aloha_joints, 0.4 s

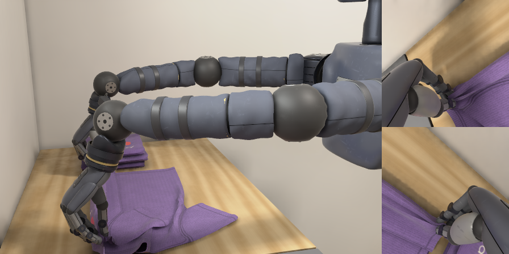R joints 91 30 -95 47 -92 68 -162, 710 -290 846, -29 0 -96, 96 -1 -29, 0, tips 15 38 125, 22 53 126, 2 50 125, -12 47 121, -24 46 108. L joints 92 15 -99 45 87 -68 31, 714 141 843, -29 0 -96, -96 1 29, 1, tips 16 -37 126, 22 -52 126, 8 -53 127, -13 -47 121, -27 -49 109. Torso joints 577. Base. Camera 703 925 1226, -21 -95 -23, -98 22 -2
[1.598, 0.265, -1.726, 0.786, 1.522, -1.179, 0.546, 0.01, 0.016, -0.037, 0.126, 0.022, -0.052, 0.126, 0.008, -0.053, 0.127, -0.013, -0.047, 0.121, -0.027, -0.049, 0.109, 1.581, 0.525, -1.666, 0.814, -1.612, 1.181, -2.822, 0.00, 0.015, 0.038, 0.125, 0.022, 0.053, 0.126, 0.002, 0.050, 0.125, -0.012, 0.047, 0.121, -0.024, 0.046, 0.108, 0.577, 0.000, 0.000, 0.000]

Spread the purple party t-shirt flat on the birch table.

[1.550, 0.171, -1.705, 0.587, 1.538, -1.169, 0.436, 0.00, 0.019, -0.075, 0.108, 0.019, -0.031, 0.116, 0.005, -0.041, 0.121, -0.013, -0.047, 0.121, -0.027, -0.049, 0.109, 1.533, 0.437, -1.650, 0.628, -1.584, 1.164, -2.925, 0.00, 0.018, 0.069, 0.112, 0.020, 0.034, 0.118, 0.004, 0.042, 0.122, -0.012, 0.047, 0.121, -0.028, 0.049, 0.109, 0.577, 0.000, 0.000, 0.000]
